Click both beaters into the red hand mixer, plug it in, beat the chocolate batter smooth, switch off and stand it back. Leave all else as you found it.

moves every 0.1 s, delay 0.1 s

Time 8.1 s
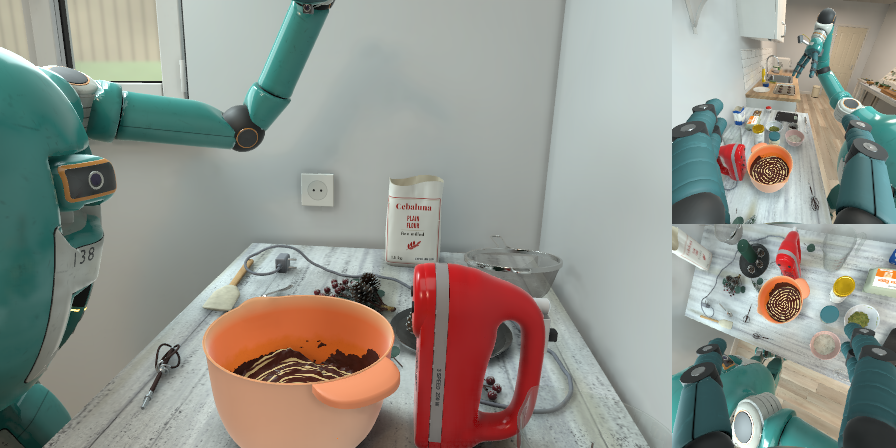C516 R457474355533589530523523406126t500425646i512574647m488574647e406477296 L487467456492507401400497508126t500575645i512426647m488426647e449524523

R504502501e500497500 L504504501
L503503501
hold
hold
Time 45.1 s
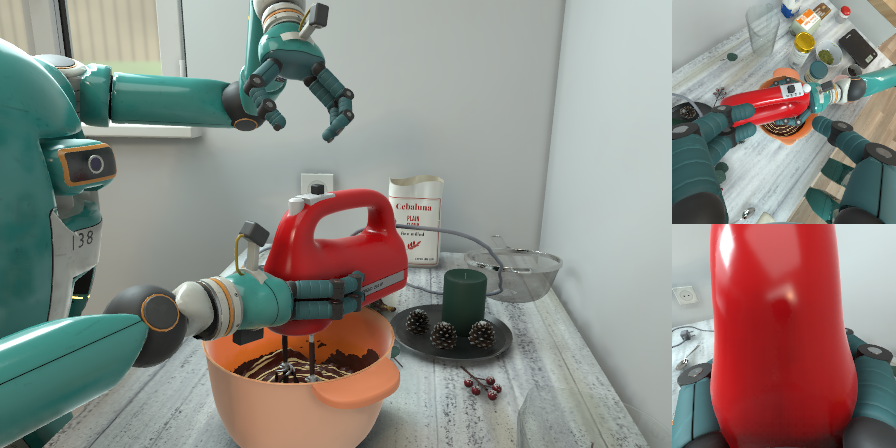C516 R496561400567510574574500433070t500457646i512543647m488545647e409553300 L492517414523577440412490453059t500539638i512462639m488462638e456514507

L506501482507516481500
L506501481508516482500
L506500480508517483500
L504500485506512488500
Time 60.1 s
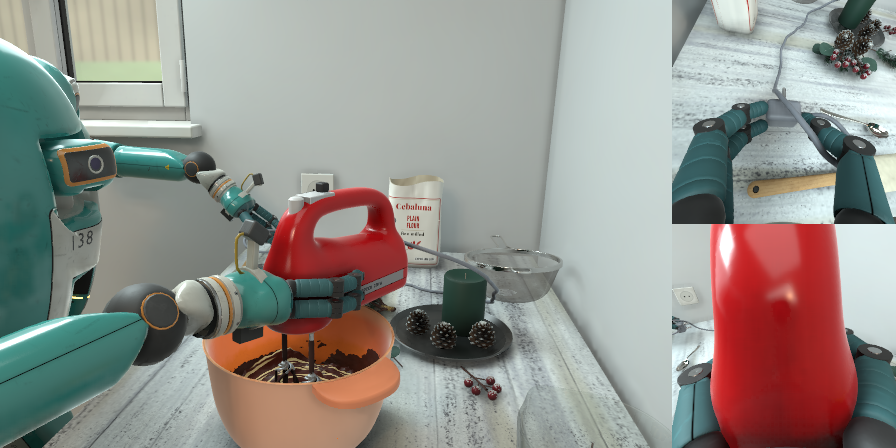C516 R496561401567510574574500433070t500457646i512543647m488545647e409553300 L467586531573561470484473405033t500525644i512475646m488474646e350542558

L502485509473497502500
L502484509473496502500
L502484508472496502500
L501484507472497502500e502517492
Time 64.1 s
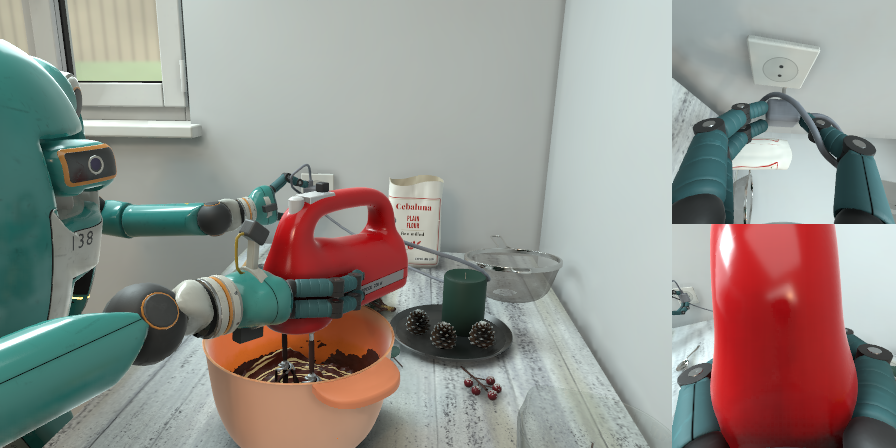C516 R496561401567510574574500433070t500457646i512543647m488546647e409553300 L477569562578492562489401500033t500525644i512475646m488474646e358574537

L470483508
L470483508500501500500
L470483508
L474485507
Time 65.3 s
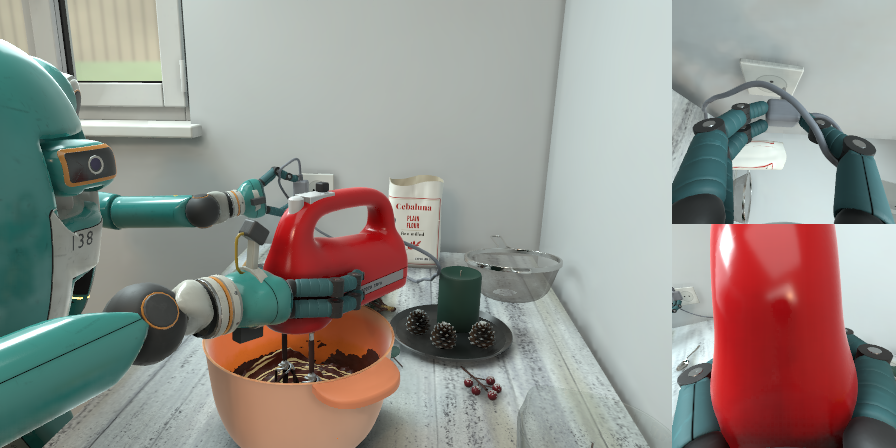C516 R496561401567510574574500433070t500457646i512543647m488545647e409553300 L477569564579492561490401501033t500525644i512475646m488474646e356572538

L514508497
L504502499
hold
hold
L500500508
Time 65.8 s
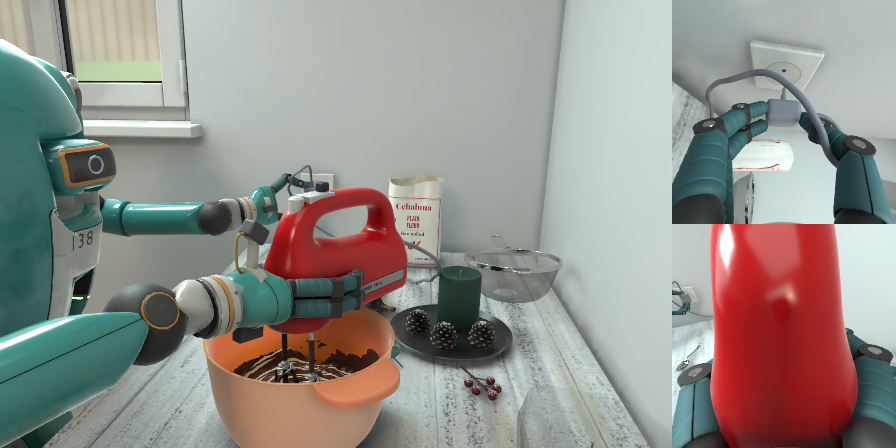C516 R496561401567510574574500433070t500457646i512543647m488545647e409553300 L480571563579492561490401501033t500525644i512475646m488474646e360574537

L500500516
L500500515
L500500511
L501500506
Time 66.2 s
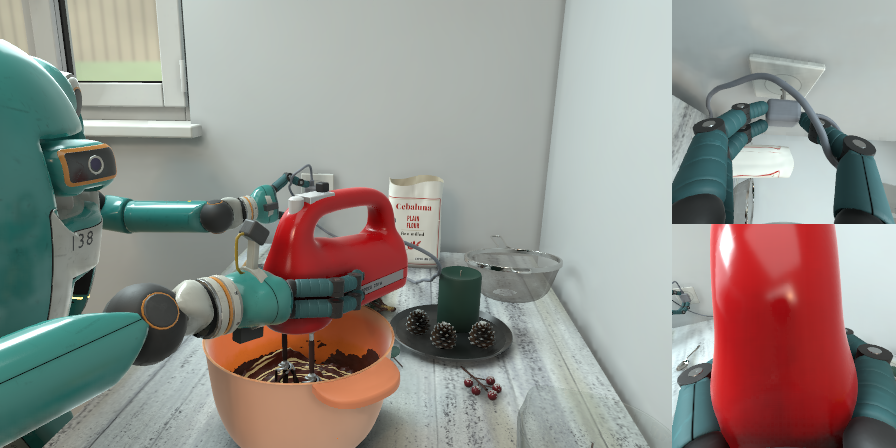C516 R496561401567510574574500433070t500457646i512543647m488545647e409553300 L480572569579492561490401501033t500525644i512475646m488474646e359572539

L502499504
L502499503
L502500503
L502500502
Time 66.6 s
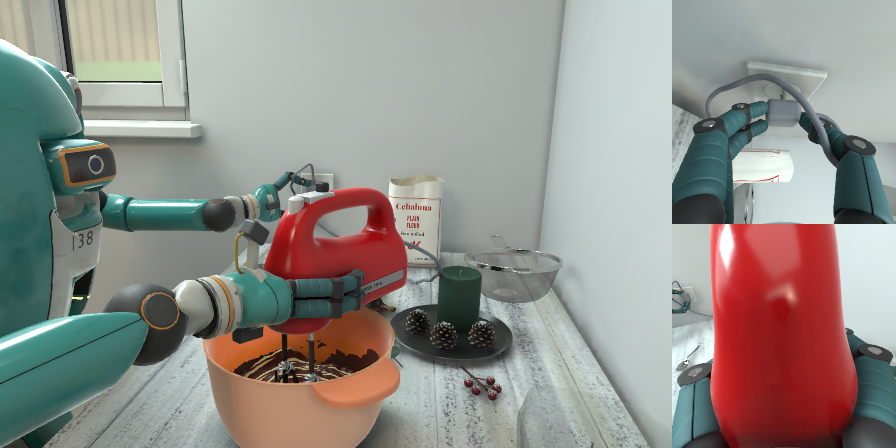C516 R496561401567510574574500433070t500457646i512543647m488545647e409553300 L481572570579492561490401501033t500525644i512475646m488474646e360572540

L502499503
L501499503
L501500503
L501500505
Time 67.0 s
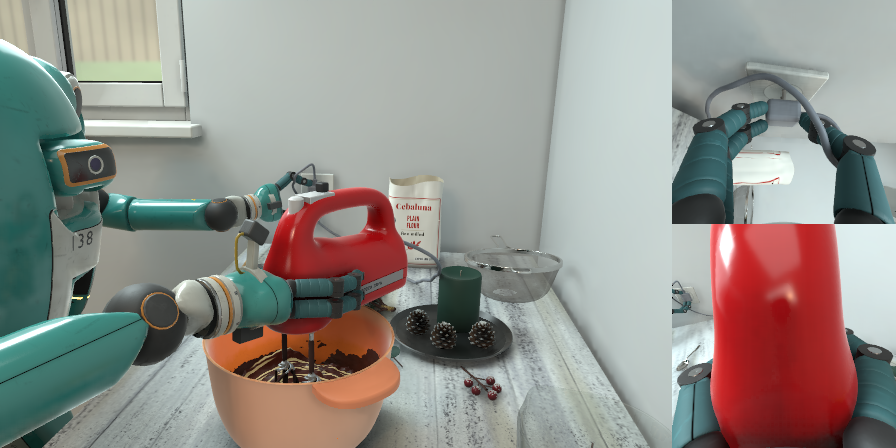C516 R496561401567510574574500433070t500457646i512543647m488545647e409553300 L482571571579493561490401501033t500525644i512475646m488474646e361572540

L500500506
L500500506
hold
hold
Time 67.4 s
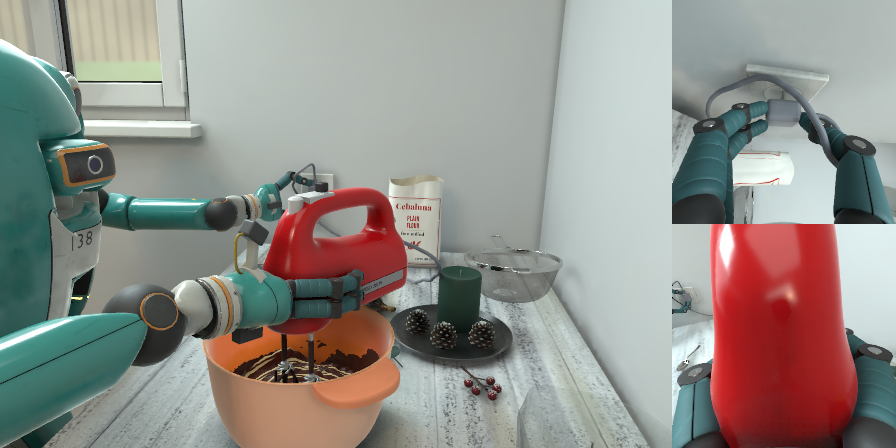C516 R496561400567510574574500433070t500457646i512543647m488545647e409553300 L482571571579492560490401501033t500525644i512475646m488474646e361572540

L500500508
L500500512
L501500513501499499500
L501501512502499499500
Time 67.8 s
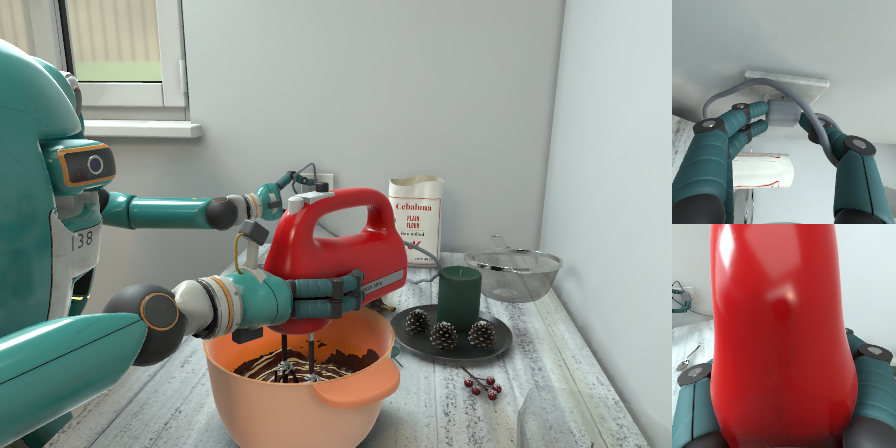C516 R496561400567510574574500433070t500457646i512543647m488545647e409553300 L482571573580492560490401500033t500525644i512475646m488474646e361571541

L501501514502497499500
L502500515502495500500
L503500516499495500500
L503499516496497500500
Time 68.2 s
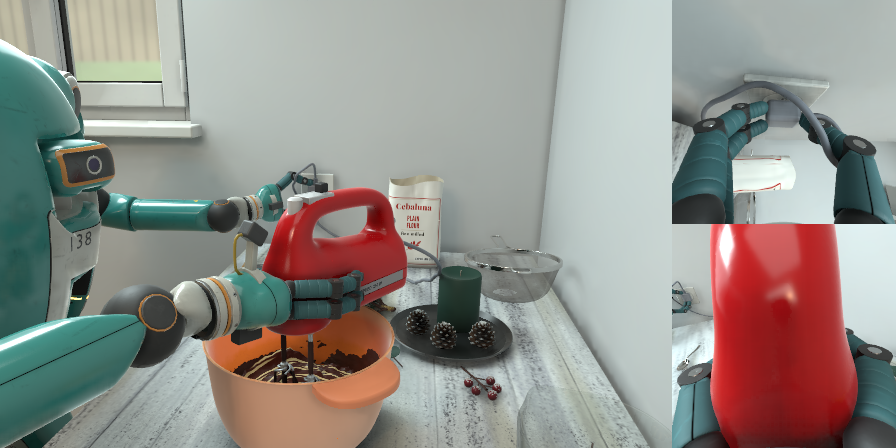C516 R496561400567510574574500433070t500457646i512543647m488545647e409553300 L483572574578491562490401499033t500525644i512475646m488474646e362572540

L501499514496499500500
L500499515496501500500
L499499515498502499500
L499500515501501499500
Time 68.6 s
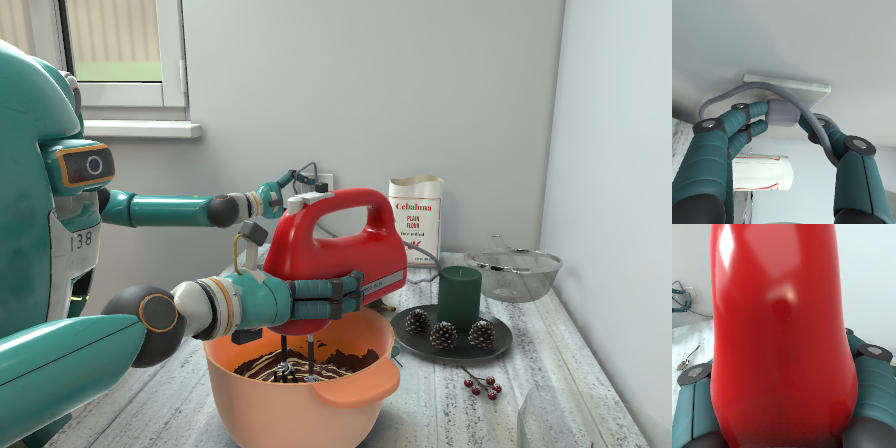C516 R496561400567510574574500433070t500457646i512543647m488545647e409553300 L483571574581493559490401503033t500524644i512475646m488474646e361570542

L500501515501498500500
L500500514500496500500
L500500514500496499500
hold
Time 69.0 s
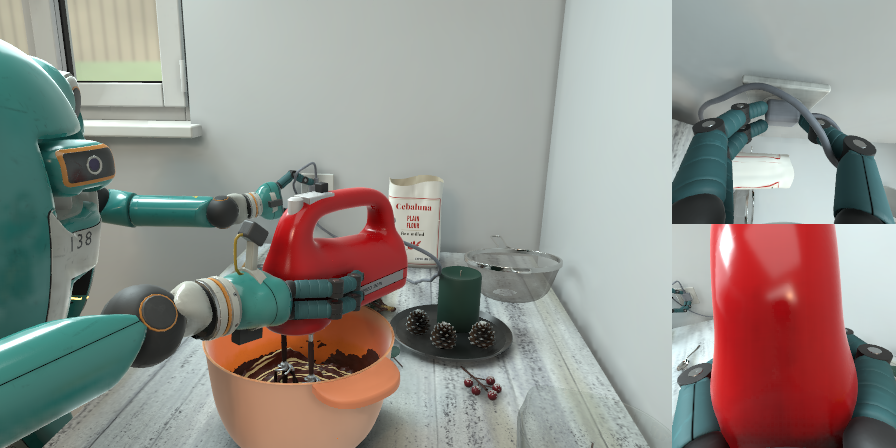C516 R496561400567510574574500433070t500457646i512543647m488545647e409553300 L483571574580492559490401501033t500524644i512475646m488474646e361570541

hold
L500500513t500463480m500532487
L500500511t500473488i500523492m500523492
L500500510500498500500t500496498i500503498m500504498
L500500508500499500500t500512501i500489500m500490500
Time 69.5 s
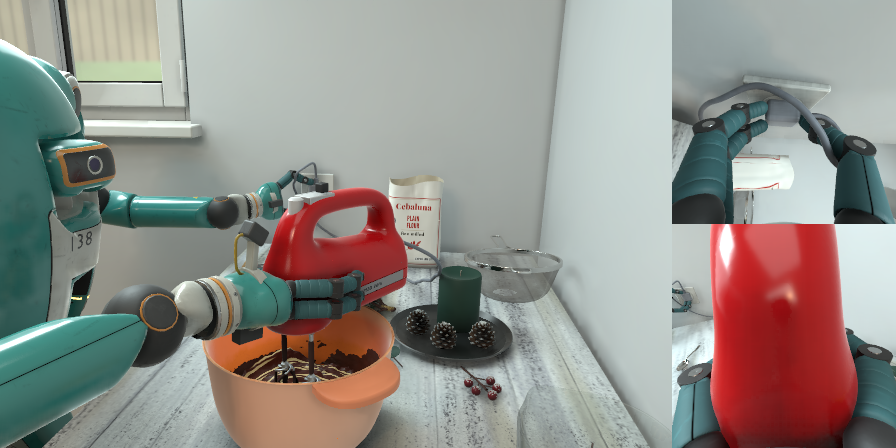C516 R496561400567510574574500433070t500457646i512543647m488545647e409553300 L483571574580493559490400501035t500525644i512473646m488473646e361571541

L499500507t500515501i500487500m500488500
L499500504t500517502i500486501m500487501
L500500501500500500500t500513501i500490501m500493500
L499501499500501500500t500508501i500490501m500498500
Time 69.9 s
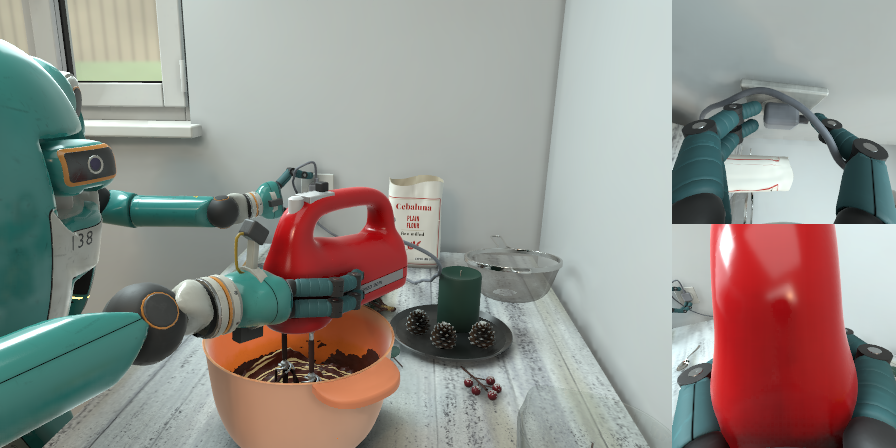C516 R496561401566510574574500433070t500457646i512543647m488545647e409553300 L482571575580493559490401501062t500542645i512464646m488461647e361570542

L495501496m500501500
L491500492t500499500i500498500
L487500490t500496500i500502500
L483500488t500495500i500503500
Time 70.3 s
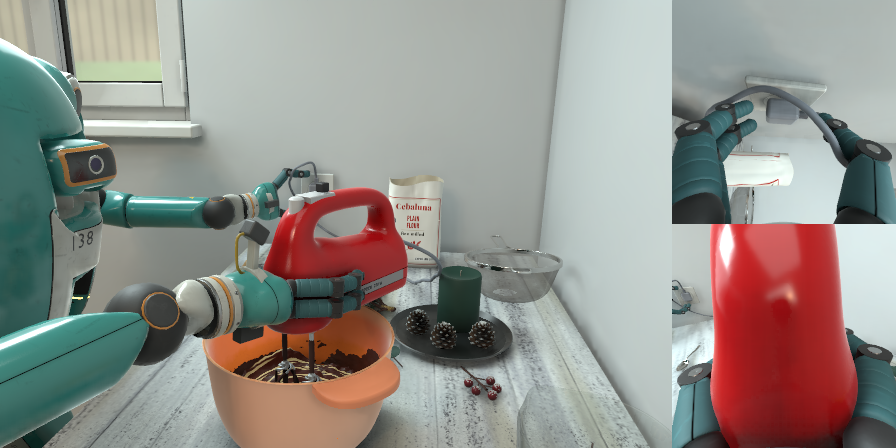C516 R496561401567510574574500433070t500457646i512543647m488545647e409553300 L479571572581493559490401501066t500544646i512459646m488462646e357570541

L477499484t500496500i500504500m500504500
L473495480t500482497i500514498m500515498
L475493476503501499500t500498500i500501500m500499500
L482491473507503498500m500496500e481498492
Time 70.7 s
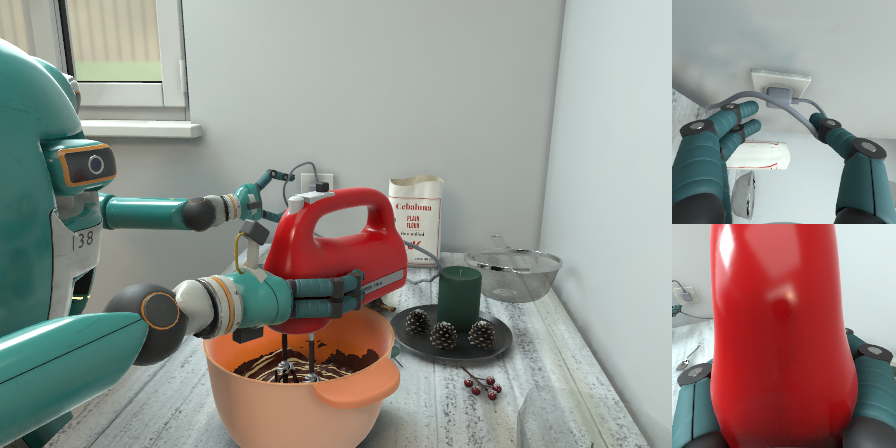C516 R496561401566510574574500433070t500457646i512543647m488545647e409553300 L468569562581491558490401498050t500534645i512467646m488468646e347570537

L495490469513505497500t500508501m500492501e493501494
L508488466520507496500
L516489464523509496500t500501500
L519487462525510496500
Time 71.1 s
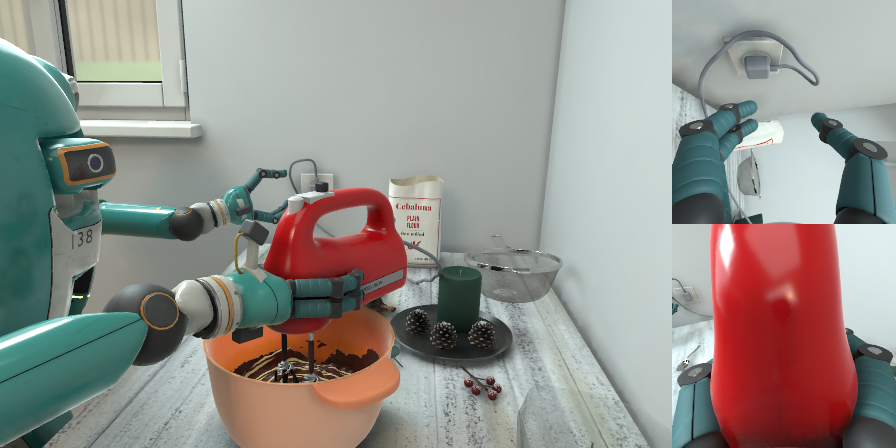C516 R496561401567510574574500433070t500457646i512543647m488545647e409553300 L472564547586472542483406472060t500540646i512463646m488462647e348571535

L519486462525510496500
L520486463525510496500
L519487463524511496500
L518486462525511496500
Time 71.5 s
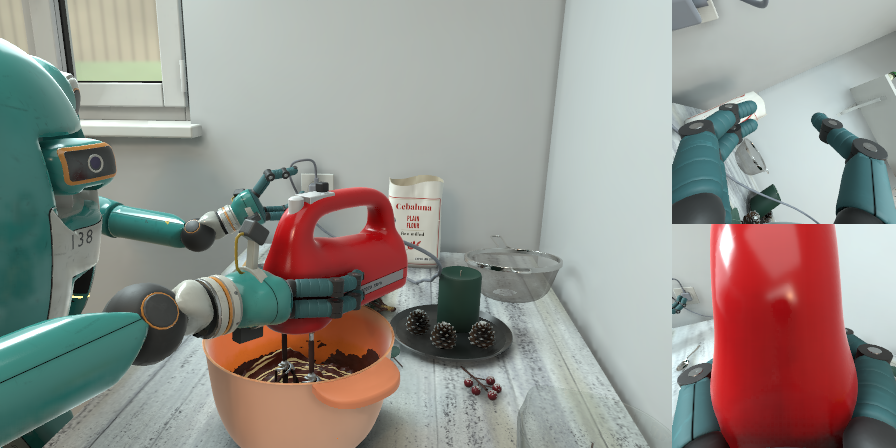C516 R496561401567510574574500433070t500457646i512543647m488545647e409553300 L480558532588457519473420446060t500540646i512462646m488462647e357570540

L517485461525511497500
L516485461524511498500
L514485460524512499500
L513484459524512500500
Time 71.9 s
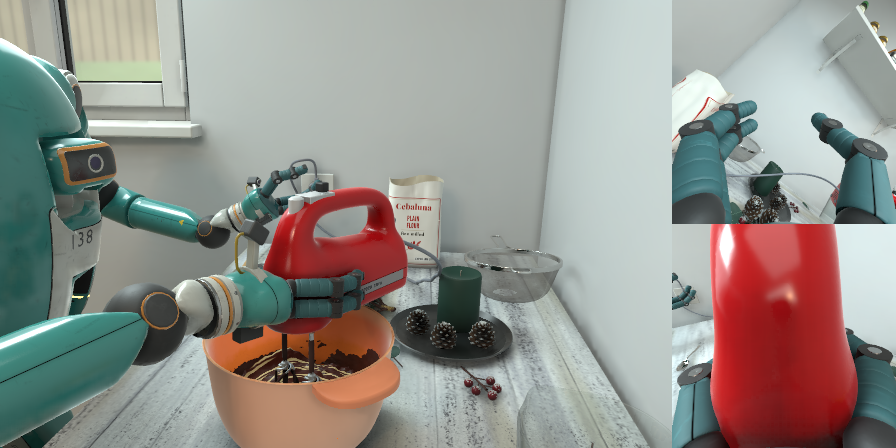C516 R496561401567510574574500433070t500457646i512543647m488545647e409553300 L488551511587453483458449425060t500540646i512462646m488462647e367565547

L512483458524512501500
L511483458524512502500
L510484457524512503500
L508483457524512504500
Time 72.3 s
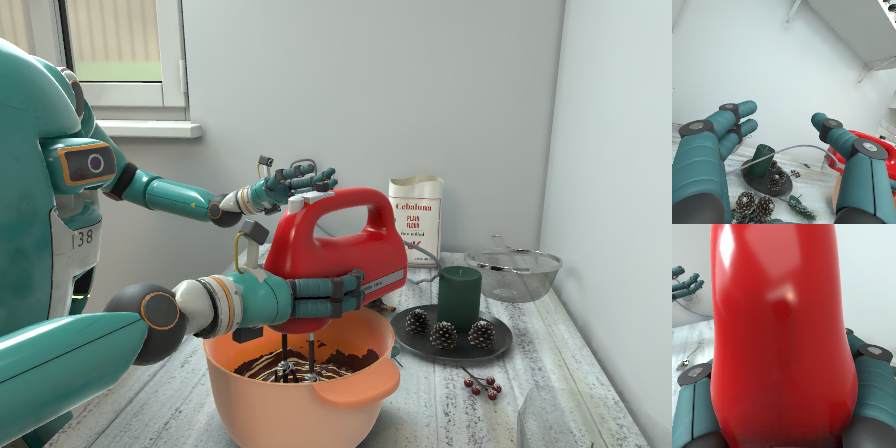C516 R496561401567510574574500433070t500457646i512543647m488545647e409553300 L493544492583468454446475420060t500540646i512462646m488462647e377557554

L507482455524512505500
L507482454524512506500
L506482454524512506500
L506482454523512507500
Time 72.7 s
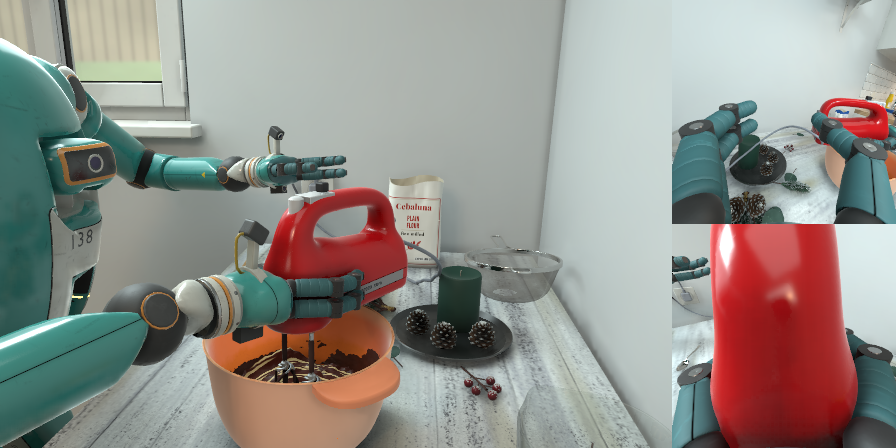C516 R496561401567510574574500433070t500457646i512543647m488545647e409553300 L496538474576491435435495425060t500540646i512462646m488462647e391552555

L506483454524512507500
L506483454524512506500
L506483454524512506500
L506483453524512507500
